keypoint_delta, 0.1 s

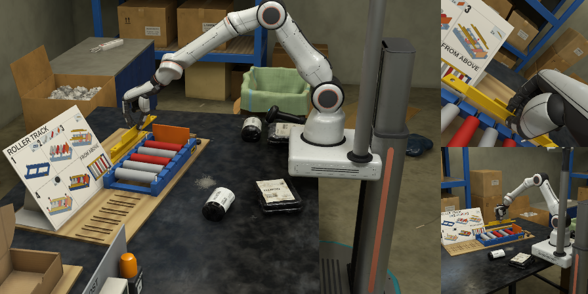R -331 812 1955, -7 100 3, -95 -8 30, 0, tips 21 56 176, 33 77 178, 8 77 178, -14 61 80, -31 59 72. Base. Camera 977, 0 42 91, 100 0 0

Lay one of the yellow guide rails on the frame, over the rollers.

R488501459502500497502501496t502521492i498490496m499489495r500500500l501500500
